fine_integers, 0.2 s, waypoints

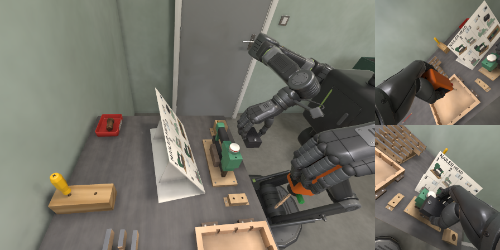R 411 93 257, 0 0 -100, 99 15 0, 42, tips 15 19 124, 21 76 125, 4 76 125, -12 75 121, -28 72 109. L 421 347 418, 0 0 -100, -100 9 0, 36, tips 14 -21 124, 20 -71 125, 3 -72 125, -12 -65 122, -28 -68 109. Base. Camera 678 519 675, -5 -74 -67, -100 -1 8
41057,9289,25704,20494,23810,20,4236,1516,1865,12418,2102,7617,12529,406,7584,12529,-1243,7514,12143,-2768,7231,10934,42125,34688,41762,21155,-23205,-81,3565,1441,-2115,12447,2015,-7137,12501,344,-7224,12547,-1223,-6523,12154,-2768,-6775,10909,0,0,0

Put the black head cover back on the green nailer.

44440,10904,25368,20480,23811,64,2739,1608,4441,11728,2118,6281,12241,477,6790,12329,-1185,7181,12121,-2761,7189,10933,42207,34716,41817,21155,-23208,-73,2040,1920,-6204,10844,2077,-4614,11698,412,-5805,12109,-1225,-6517,12156,-2762,-6760,10907,1,16,-1
